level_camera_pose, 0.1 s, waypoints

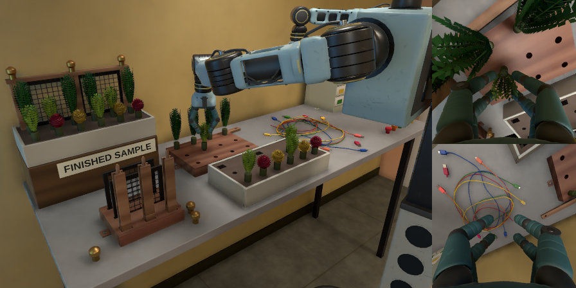R 308 298 1306, 0 100 0, -99 0 -12, 32, tips 19 -24 131, 19 24 131, -19 24 131, -19 -24 131. L -43 432 1091, 0 100 0, 99 0 11, 23, tips 19 20 131, 19 -19 131, -19 -20 131, -19 20 131. Base. Camera 552, 0 41 91, 100 0 0
R577575576500600500401500488032t500500500i500500500m500500500r500500500 L489608523500600500599500511023t500500500i500500500m500500500r500500500 B500500500

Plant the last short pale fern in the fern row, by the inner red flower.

R577575576500600500401500488031i500499500r500501500 L489601522500600499599500511006t500497499i500505498m500503499r500495499
